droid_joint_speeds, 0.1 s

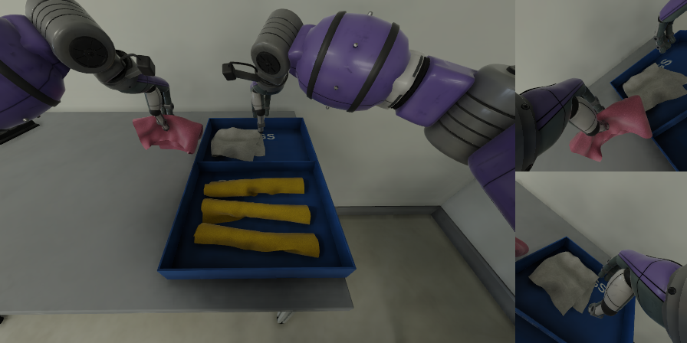R joints 122 20 -82 84 58 -77 59, 638 -4 977, 1 0 -100, 99 12 1, 59, tips 15 11 124, 21 84 125, 4 84 125, -12 85 122. L joints 120 55 -75 103 65 -76 45, 595 223 998, 2 0 -100, -100 5 -2, 2, tips 14 -32 125, 21 -49 125, 4 -49 126, -13 -48 122. Torso joints 360. Base. Head 0 46. Camera 187 0 1241, 70 0 -72, 0 -100 0

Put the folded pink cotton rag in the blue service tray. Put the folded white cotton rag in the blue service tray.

[0.02, 0.40, 0.11, 0.37, 0.09, -0.09, -0.08, 0.38, 0.000, 0.000, 0.000, 0.000, 0.000, 0.000, 0.000, 0.000, 0.000, 0.000, 0.000, 0.000, 0.00, -0.32, -0.01, -0.12, -0.12, -0.09, 0.18, 1.00, 0.000, 0.000, 0.000, 0.000, 0.000, 0.000, 0.000, 0.000, 0.000, 0.000, 0.000, 0.000, 0.001, 0.000, 0.000, 0.00, 0.00, 0.00]
